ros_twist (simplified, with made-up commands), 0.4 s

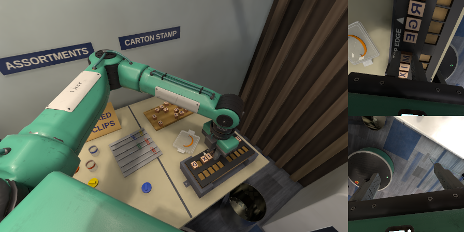R 345 -531 307, 0 0 -100, 0 -100 0, 110. L 446 3 74, 0 0 -100, -61 -79 0, 21. Base. Head 22 45. Camera 127 28 556, 65 26 -71, 37 -93 0

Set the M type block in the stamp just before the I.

right_twist: {linear: {x: 0.002, y: 0.000, z: -0.001}, angular: {x: 0.00, y: 0.00, z: 0.00}}
right_gripper: {position: 0.110}
left_twist: {linear: {x: 0.001, y: 0.000, z: 0.017}, angular: {x: 0.01, y: 0.01, z: 0.00}}
left_gripper: {position: 0.033}
cmd_vel: {linear: {x: 0.000, y: 0.000}, angular: {z: 0.000}}
head: {pan: 0.00, tilt: 0.00}
